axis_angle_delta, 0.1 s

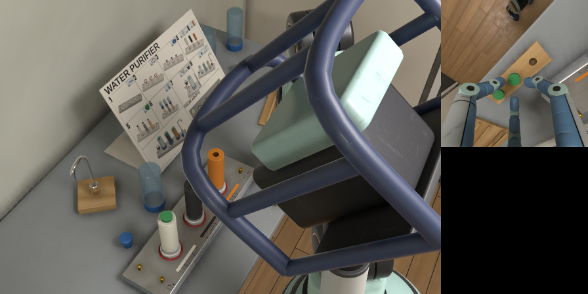R 251 -334 63, 0 0 -100, 97 26 0, 37, tips 0 -27 147, 23 13 147, -23 13 146. Base. Camera -69 547 1189, 34 -57 -75, -86 -50 0

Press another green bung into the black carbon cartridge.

position: -0.1 0.0 -1.3; rotation: 0.72 -0.21 0.66 0.1; gripper: 3.7; index: 0.0 0.0 0.0; middle: 0.1 0.0 0.0
base: 0.0 0.0 0.0
